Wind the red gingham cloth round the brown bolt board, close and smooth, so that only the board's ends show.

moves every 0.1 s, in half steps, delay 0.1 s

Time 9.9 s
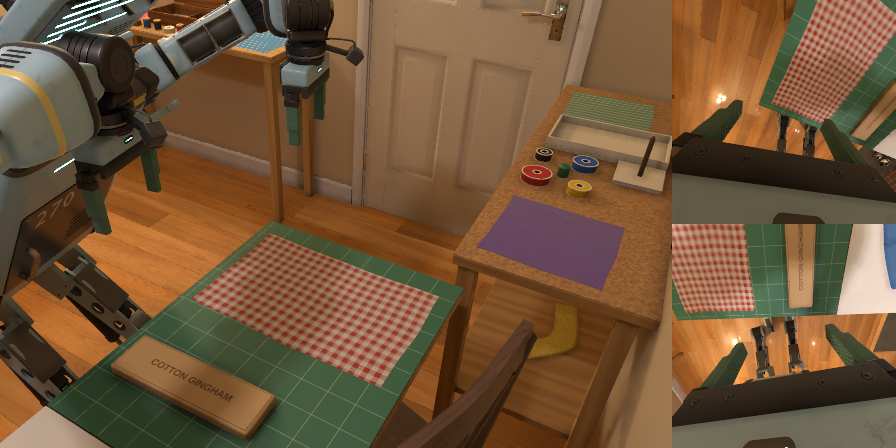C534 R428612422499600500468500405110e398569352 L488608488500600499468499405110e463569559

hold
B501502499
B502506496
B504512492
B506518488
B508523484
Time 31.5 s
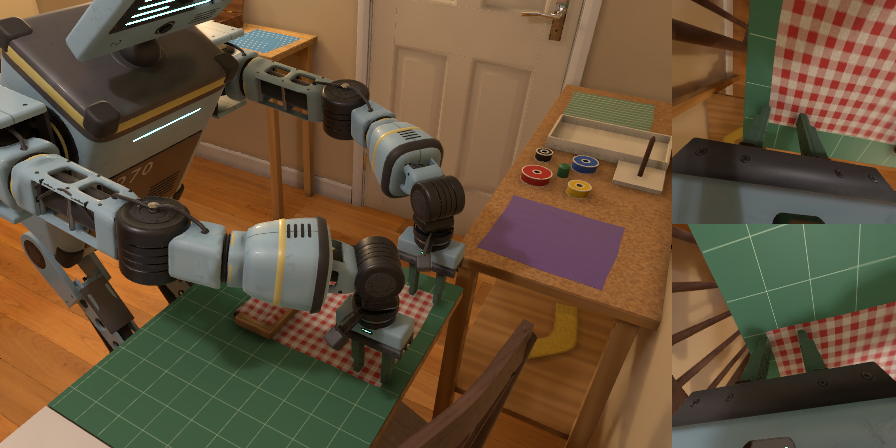C534 R517679403500600500413500550038e440612404 L545677452500600500414500550037e506611517

R490506506 L491506508
R491506505501502502490 L492506507500500500490
R491506505501500502490 L491506505
R490506506500500500490 L491506505500500500490
R489506504500500500491 L490506506
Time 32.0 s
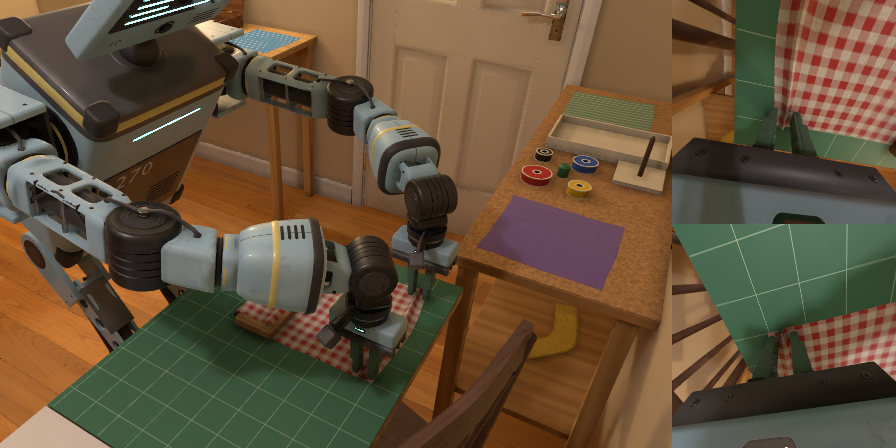C534 R514679405500600500414500550018e438612401 L543677453500600499414501550019e508610521

R489506504 L492506507
L494506506
L498506504503500501500
L498506501
R498506501501500502495 L498506501501500502495
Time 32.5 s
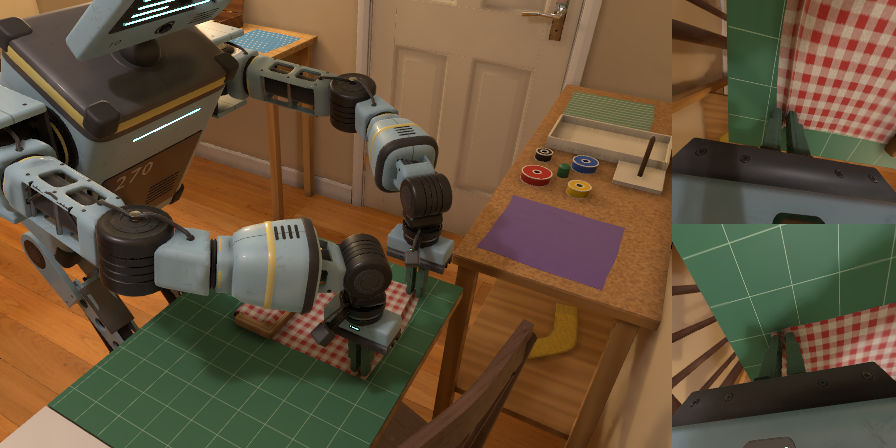C534 R513679406501600500414501550008e436611398 L541677454500600499414501550008e509610523

hold
R498506501
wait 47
R498502501 L498502501
R497480502 L497480502
R495460503 L497460502e504470507
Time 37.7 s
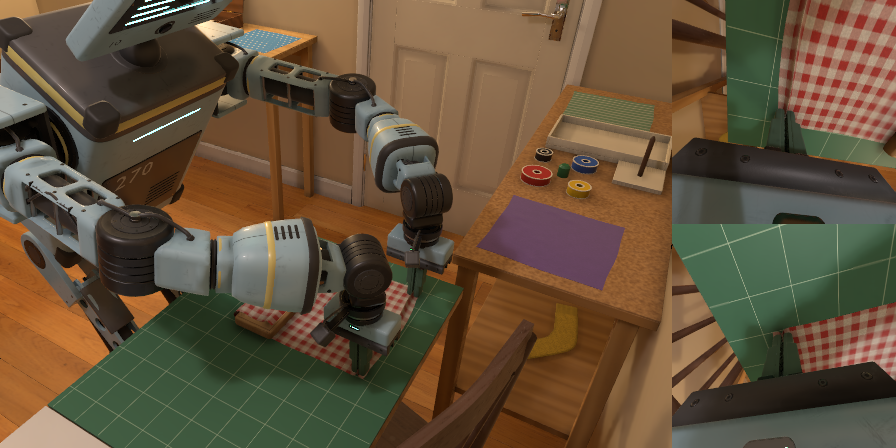C534 R512679406500600500414500550002e436611398 L541676455500600500414500550002e509610523

R497464502 L499466503
L498488501
hold
L502500499
hold
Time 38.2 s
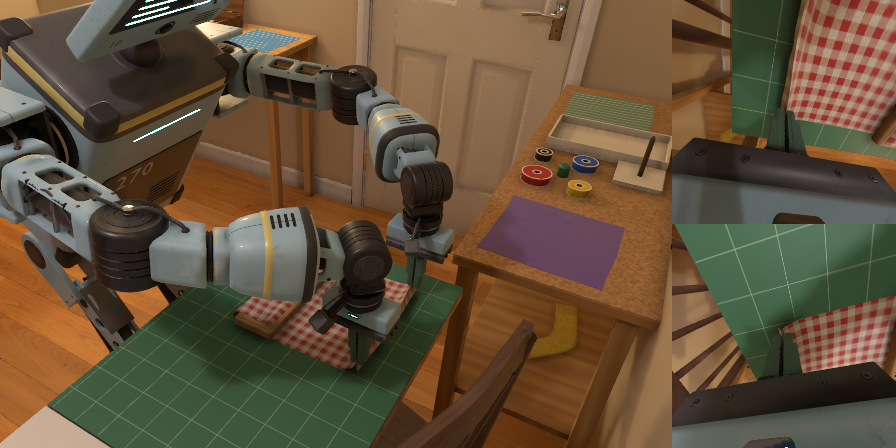C534 R512674406500600500414500550002e435608397 L540671455500600500414500550002e510606525

hold
R495468503 L495468503
R489434509 L490436506
R474412515 L477412516
R459410524 L460410523
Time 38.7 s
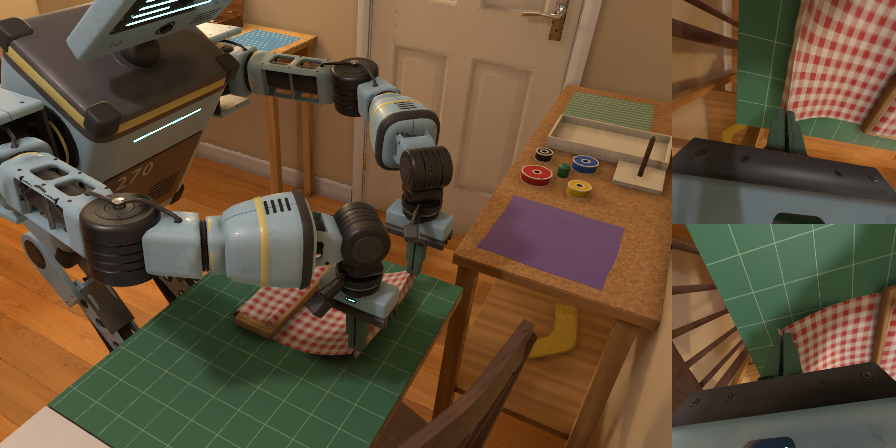C534 R510664407500600500414500551002e434604395 L539662456500600500414500550002e511602526

R445410532 L446412531e512442549
R434420538498500501500 L436420537
R426432543 L426432543
R419444547e455460471 L419444545
R412460551 L414460550
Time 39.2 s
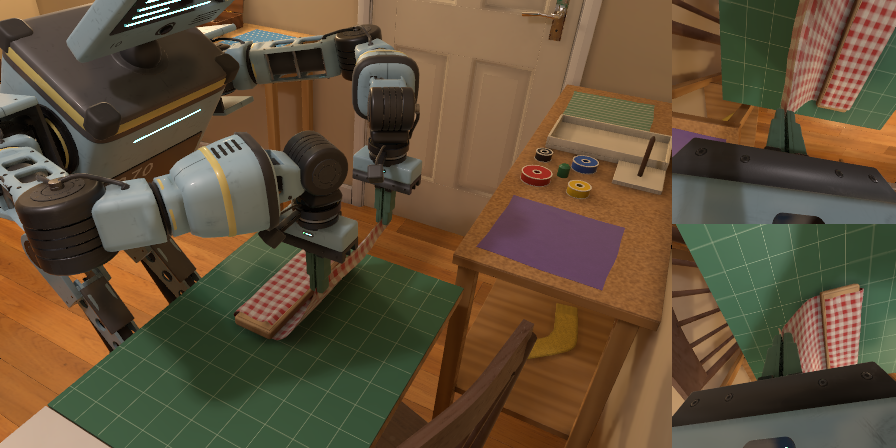C534 R494643417501600499414501551002e424593386 L522640465500600499414501550002e513589540

R408472553 L408472553e500472548
R407490554 L405490555
R405504555 L405504555
R409524555 L407524552
R415540552 L413540549e501504522
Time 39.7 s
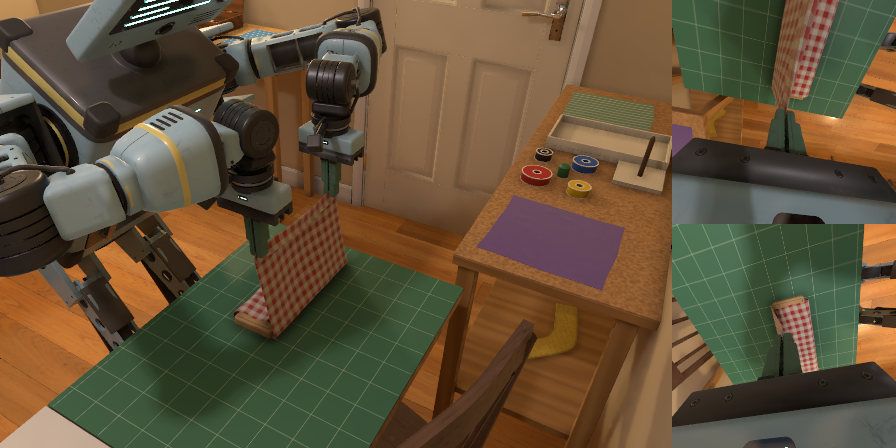C534 R469639431501600499414501551002e413588379 L498636479501600499414501550002e514583553

R421558546 L419558547
R429572541 L426570543
R442584536e505534497 L440584535e507520500
R454590529501500502500 L452592528e507542489
R470588520 L467588519
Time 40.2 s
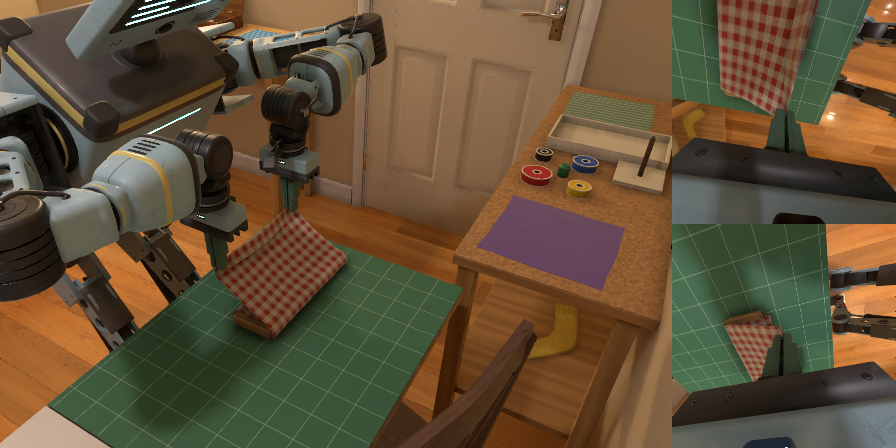C534 R450657443501600500414501551002e411594376 L478655490501600499414501550002e515587557

R481582511 L479582512
R493568504 L490566503
R500554500500500500528 L498554501500500500528
R500524500 L498526501
R495498503500500500538 L495498503500500500540
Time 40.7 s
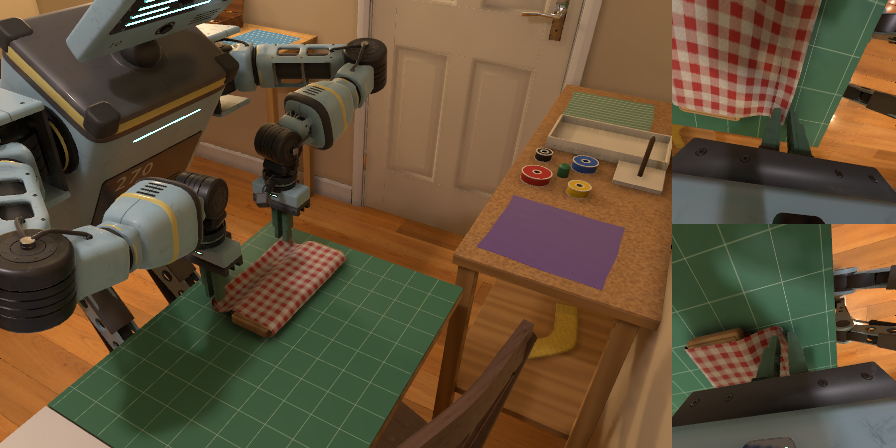C534 R447675445500600500414500551019e413607377 L475673492500600500413500550017e517600554

R488478507e501482502 L488476507
R487466510500500500527e505472504 L488466512
R512458512 L507458517
R540456514500500500521 L530452524
R567464516 L552456534
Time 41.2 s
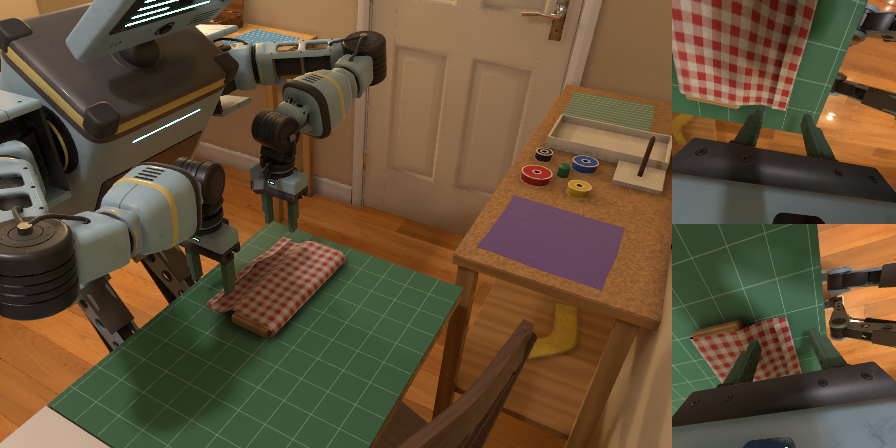C534 R447667447500600500414500551074e414602377 L475665495500600500414500550050e517597556

R583480519500500500520 L565468543e489484585
R591492521 L575478549e484488592
R592498523500500500512 L576488551
R592508523 L575498549
R587516519 L571504547
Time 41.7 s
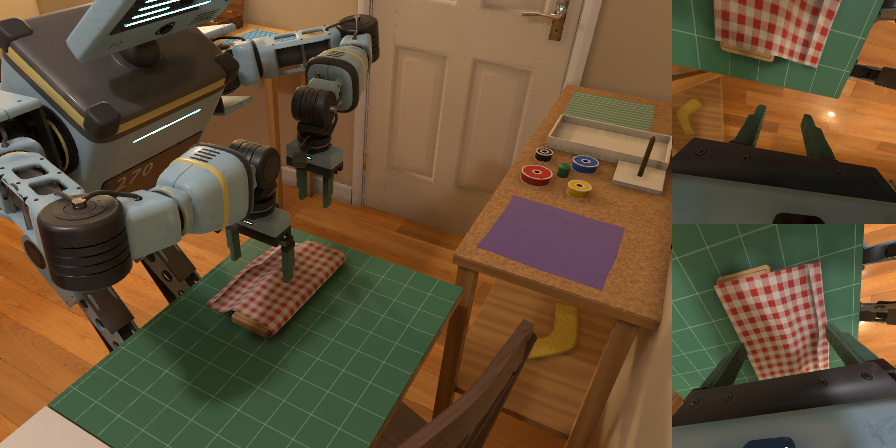C534 R470664453500600500414500551110e427600387 L493658508500600500414500550050e513594579

R564526514 L556516537
R540530509 L535522524
R518520503 L515516510
hold
R500500500
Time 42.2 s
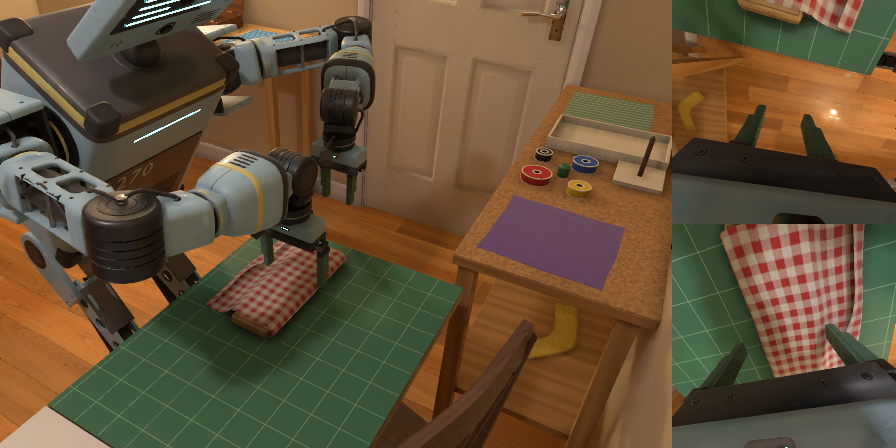C534 R483669455500600500414500551110e435604396 L503662515500600500414500550050e510597591

L500500500
R500504500
R496516500
R494532501
R494540501
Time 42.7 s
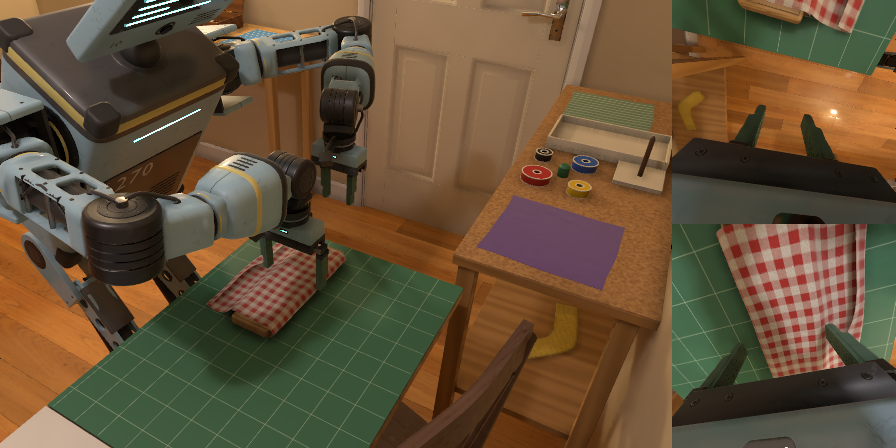C534 R482672456500600500414500551110e435605396 L503662515500600500414500550050e510597591

R497536499
R500522500
hold
hold
R500500500500500500460
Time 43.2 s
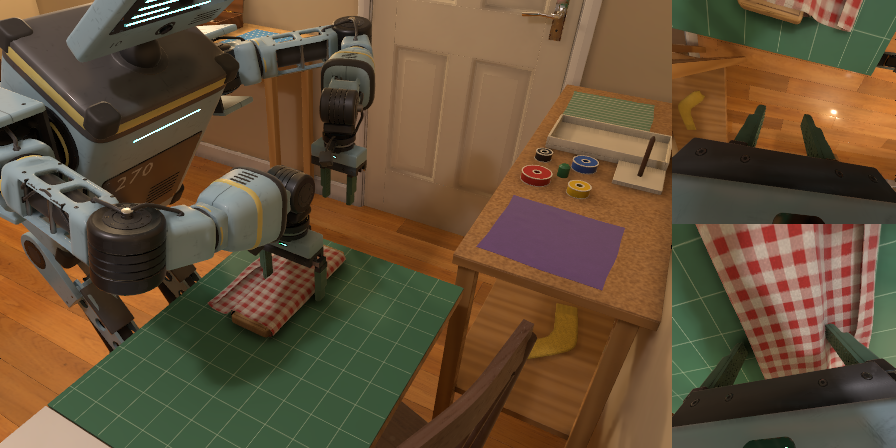C534 R482678456500600500414500551110e435609396 L503662515500600500414500550050e510597591

R500502500500500500460
R500502500500500500465
R500500500
hold
hold
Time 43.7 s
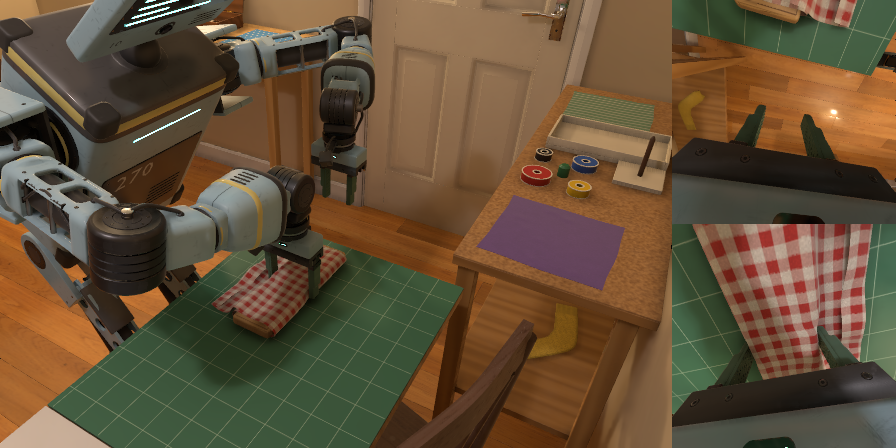C534 R482678456500600500414500551083e435609396 L503662515500600500414500550050e510597591

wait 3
R512478493e499480498
R526454485
R543434475
R557426467
R566422462
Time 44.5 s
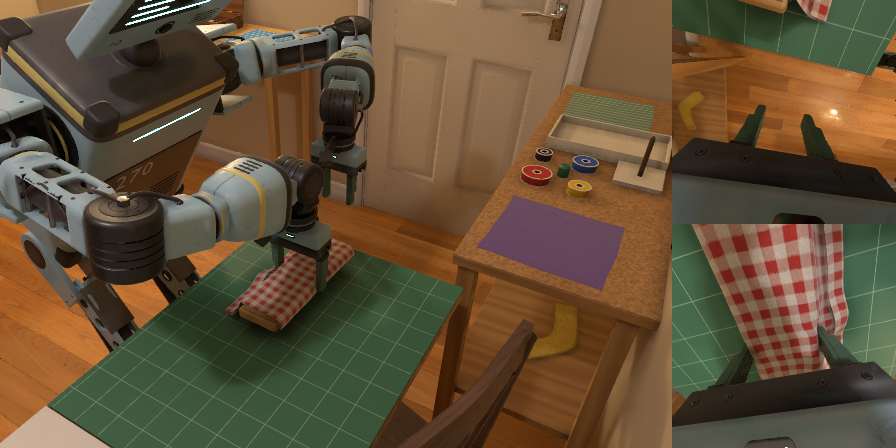C534 R487670453500600500414500551083e435604396 L503662515500600500414500550050e510597590

R559430466
R530456485
R498486501
R464522521
R437550535
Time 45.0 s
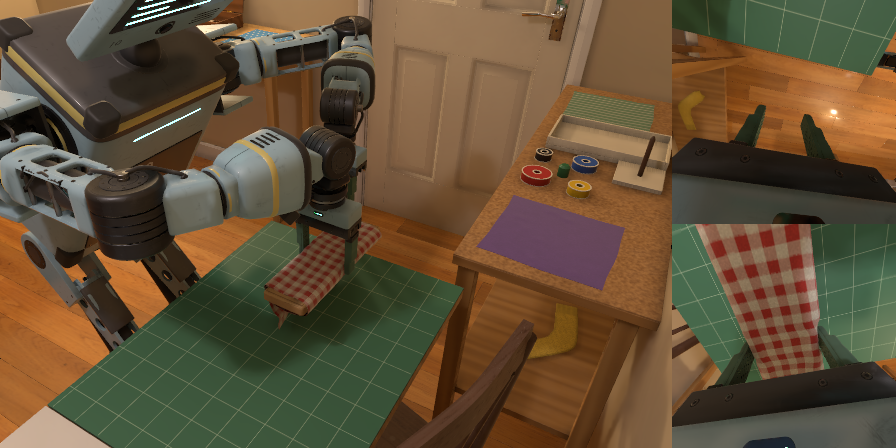C534 R497656447500600500414500551083e437597399 L503662515500600500414500550050e510597590

R423562543
R422564545
R430560543e497524495
R436558537
R452544525
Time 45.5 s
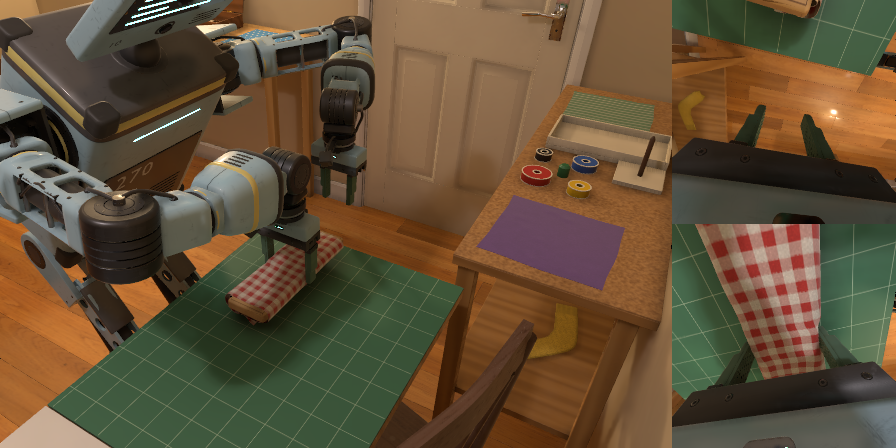C534 R479671458500600500414501551083e434604395 L503662515500600500414500550050e510597591

R469530518
R484514509
R491508505
hold
hold
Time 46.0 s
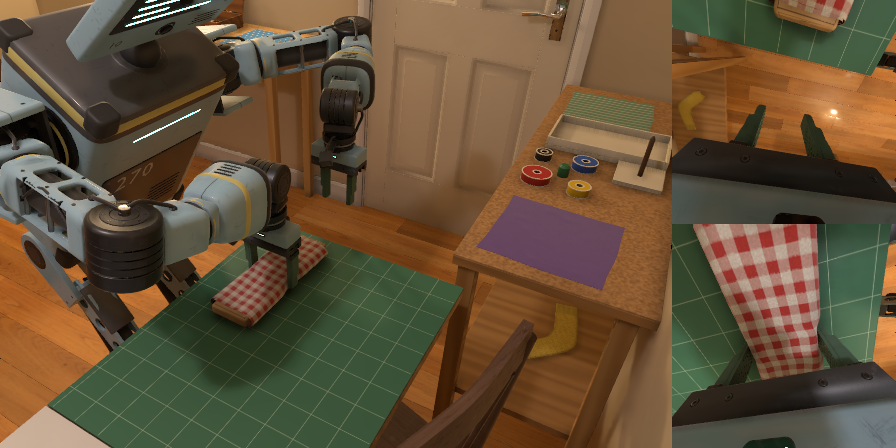C534 R471677462500600500414500551083e434607395 L503662515500600500414500550050e510597591

hold
hold
R498508501500500500518
hold
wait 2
R502496499499498498509
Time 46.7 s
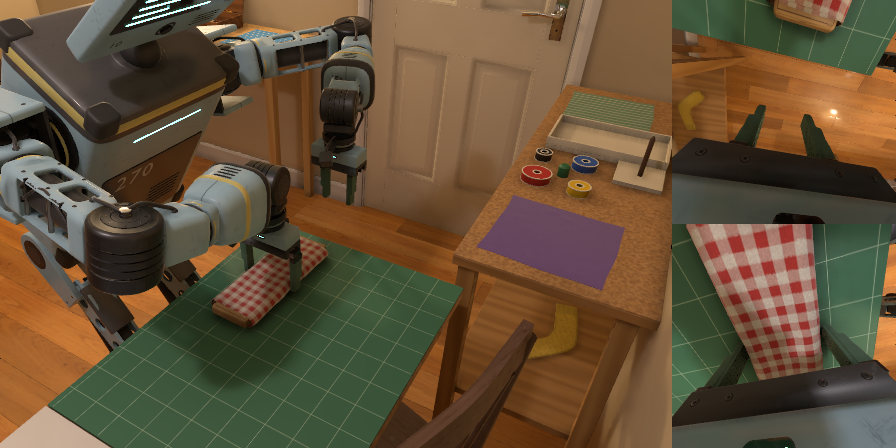C534 R471678462500600500414500551101e434608395 L503662515500600500414500550050e510597591

R502472499
R500440500500500500500
R497416499
R497406499
R500412500
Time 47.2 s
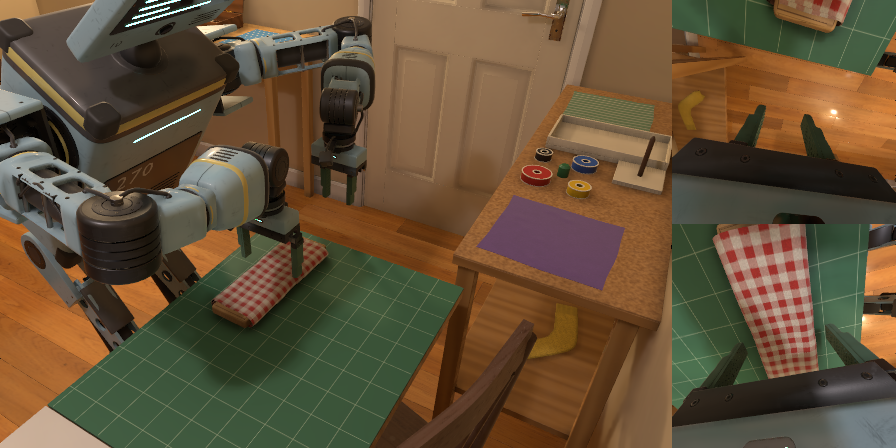C534 R471667462500600500414500550110e434602394 L503662515500600500414500550050e510597591

R500430500e498458504
R500460500e497468502
Re498486501
hold
hold
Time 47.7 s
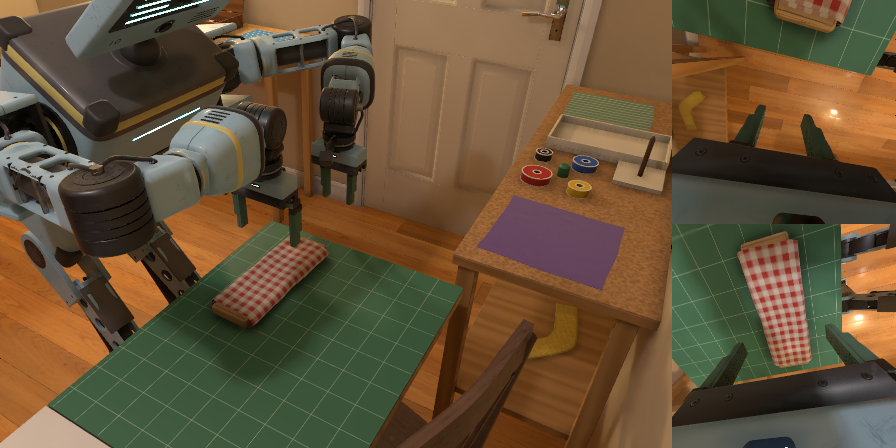C534 R471651462500600500414500550110e433593394 L503662515501600500414501550050e510597590

hold
hold
hold
hold
hold
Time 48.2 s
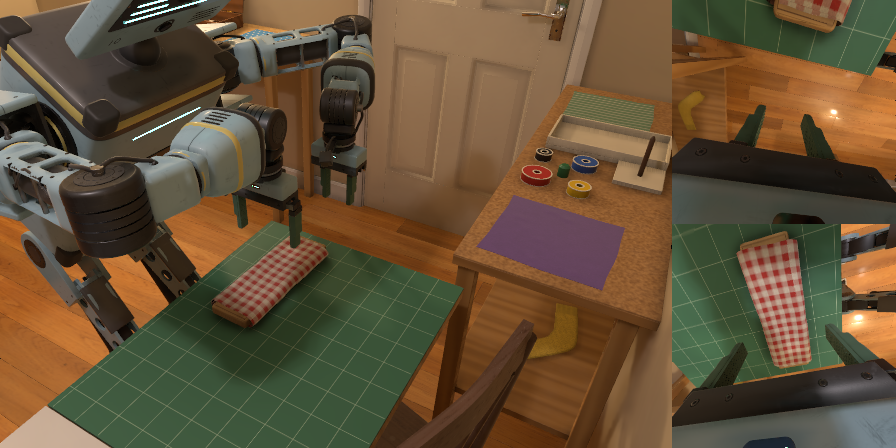C534 R471652462500600500414500551110e433593394 L503662515500600500414500550050e510597590

hold
hold
hold
hold
hold
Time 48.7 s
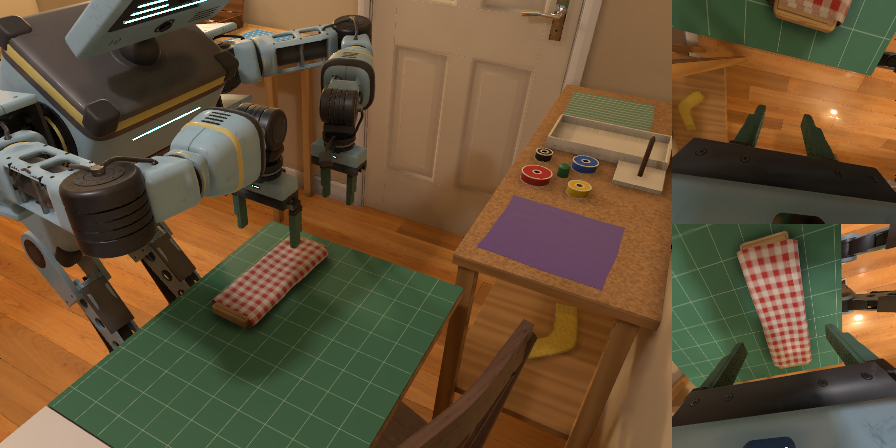C534 R471652462500600500414500551110e433593394 L503662515500600500414500550050e510597590

done
